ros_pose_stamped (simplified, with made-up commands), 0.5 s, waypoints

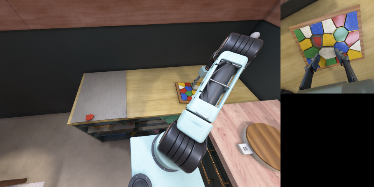R 491 -417 889, 0 0 -100, 14 99 0, 61. Base. Head -6 54. Camera -8 128 1540, 58 -6 -81, -10 -100 0
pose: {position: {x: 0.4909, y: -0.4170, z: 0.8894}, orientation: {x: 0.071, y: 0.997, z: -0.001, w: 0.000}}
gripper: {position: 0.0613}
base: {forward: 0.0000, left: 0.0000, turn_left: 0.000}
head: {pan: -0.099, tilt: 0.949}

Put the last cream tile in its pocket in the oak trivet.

pose: {position: {x: 0.4911, y: -0.4171, z: 0.8821}, orientation: {x: 0.071, y: 0.997, z: -0.003, w: 0.001}}
gripper: {position: 0.0516}
head: {pan: -0.101, tilt: 0.946}
